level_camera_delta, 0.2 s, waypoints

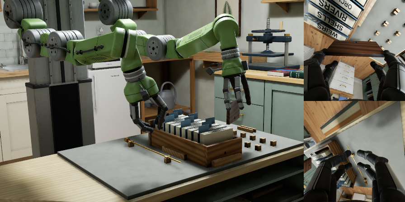R -4 284 1123, 29 94 20, -93 32 -18, 13, tips 18 -15 147, 18 14 146, -18 15 147, -18 -15 146. L 281 263 1295, 16 98 -15, 43 6 90, 126, tips 18 78 145, 18 -72 145, -18 -53 149, -18 53 149. Base. Camera 446, -1 19 98, 100 3 0

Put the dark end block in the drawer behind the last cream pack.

R500500500t500500500i500501500m500500500r500500500 L478498458498525501492t500490503i500515503m500500500r500501500 B500500500
